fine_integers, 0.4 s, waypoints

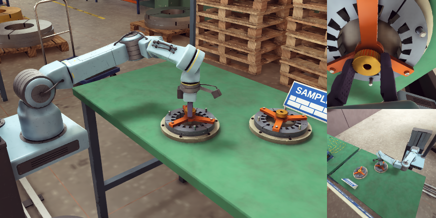R 436 -385 70, 1 0 -100, -76 -65 0, 39. Base. Camera -343 -1117 636, 59 66 -46, 74 -68 -2
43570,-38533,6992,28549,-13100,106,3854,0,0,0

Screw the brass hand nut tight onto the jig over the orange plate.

43295,-36830,7083,19957,-24329,135,2788,8,-1,1
